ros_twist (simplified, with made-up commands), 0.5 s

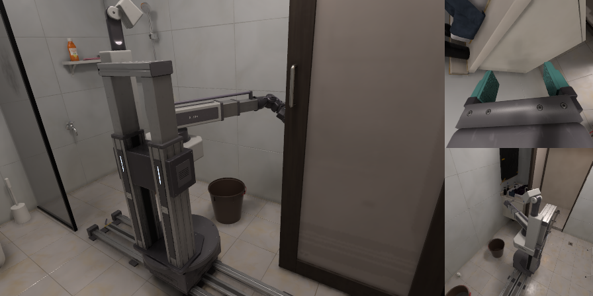R 594 -437 826, 18 -83 -53, -81 18 -56, 84. Base. Camera -798 -859 1228, 77 52 -37, 54 -84 -5

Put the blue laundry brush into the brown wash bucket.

twist: {linear: {x: -0.189, y: -0.178, z: 0.064}, angular: {x: -0.48, y: 0.72, z: 0.12}}
gripper: {position: 0.084}
cmd_vel: {linear: {x: 0.000, y: 0.000}, angular: {z: 0.000}}
